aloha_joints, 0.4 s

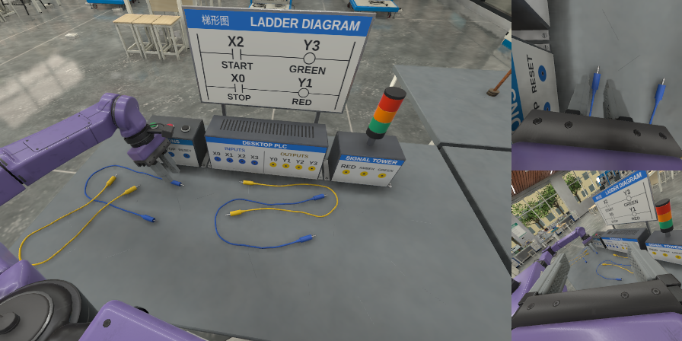R joints 145 118 75 132 130 73 -38, 341 -272 1169, 42 91 -7, 84 -42 -34, 94. L joints 79 86 100 100 78 101 -109, 452 406 848, 0 -36 -93, -100 1 0, 26. Torso joints 638. Base. Head 20 48. Camera 124 26 1352, 63 22 -75, 33 -94 0
[1.376, 1.499, 1.742, 1.741, 1.369, 1.766, -1.908, 0.27, 2.529, 2.064, 1.313, 2.304, 2.268, 1.269, -0.655, 1.00, 0.638, 0.000, 0.000, 0.000, 0.341, 0.845]

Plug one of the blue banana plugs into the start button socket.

[1.341, 1.493, 1.704, 1.734, 1.396, 1.677, -1.895, 0.27, 2.529, 2.064, 1.313, 2.304, 2.268, 1.269, -0.655, 1.00, 0.638, 0.000, 0.000, 0.001, 0.340, 0.844]
